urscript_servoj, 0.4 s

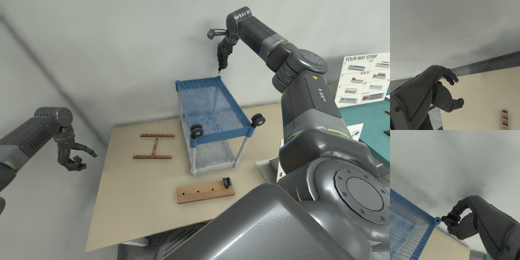R joints 97 53 -82 49 68 -68 13, 616 -561 398, -5 -13 -99, 95 -32 0, 25, tips 15 26 124, 24 66 126, 7 66 125, -10 43 56, -22 42 51. L joints 79 15 -88 42 79 -100 120, 563 187 170, -19 -42 -89, 17 -90 39, 44, tips 15 -17 125, 24 -76 126, 6 -76 125, -10 -40 66, -21 -39 59. Torso joints 345. Base. Head -32 48. Camera 65 -44 714, 56 -35 -75, -53 -85 1
servoj([1.6959, 0.9232, -1.4349, 0.8537, 1.1923, -1.1875, 0.2281]) # right
rq_move(189) # right
set_thumb([0.015, 0.026, 0.124]) # right
set_index([0.024, 0.066, 0.126]) # right
set_middle([0.007, 0.066, 0.125]) # right
set_ring([-0.010, 0.043, 0.056]) # right
set_little([-0.022, 0.042, 0.051]) # right
servoj([1.3720, 0.2695, -1.5298, 0.7313, 1.3747, -1.7409, 2.0894]) # left
rq_move(137) # left
set_thumb([0.015, -0.017, 0.125]) # left
set_index([0.024, -0.076, 0.126]) # left
set_middle([0.006, -0.076, 0.125]) # left
set_ring([-0.010, -0.040, 0.066]) # left
set_little([-0.021, -0.039, 0.059]) # left
set_torso([0.345])
set_base([0.000, 0.000, 0.0000])
set_head([-0.5569, 0.8373])

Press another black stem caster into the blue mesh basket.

servoj([1.6912, 0.9245, -1.4350, 0.8571, 1.1887, -1.1798, 0.2332]) # right
rq_move(227) # right
set_thumb([0.017, 0.043, 0.120]) # right
set_index([0.022, 0.057, 0.123]) # right
set_middle([0.006, 0.059, 0.123]) # right
set_little([-0.021, 0.041, 0.052]) # right
servoj([1.3718, 0.2675, -1.5300, 0.7267, 1.3747, -1.7403, 2.0867]) # left
rq_move(138) # left
set_thumb([0.015, -0.018, 0.124]) # left
set_head([-0.5541, 0.8372])
